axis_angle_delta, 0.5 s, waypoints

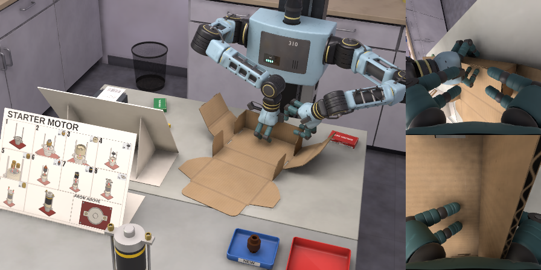R 401 57 -2, -4 0 -100, -99 13 4, 39, tips 19 -27 111, 19 29 113, -19 28 113, -19 -26 111. L 416 139 96, -27 -66 -70, 10 71 -70, 40, tips 19 28 112, 19 -28 112, -19 -28 112, -19 28 113. Base. Camera 2009 495 1124, -76 -33 -56, -42 91 3

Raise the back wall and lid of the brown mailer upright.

right position: -0.2 -0.1 -0.7; rotation: 0.07 1.00 -0.04 1.0; gripper: 4.3; thumb: 0.0 -0.4 0.4; index: 0.0 0.1 0.0; middle: 0.0 0.1 0.0; ring: 0.0 -0.4 0.4
left position: 3.0 0.8 1.6; rotation: 0.79 -0.49 0.36 9.0; gripper: 4.1; thumb: 0.0 0.0 0.0; index: 0.0 0.0 0.0; middle: 0.0 -0.1 0.0; ring: 0.0 0.2 0.0
base: 0.0 0.0 0.0
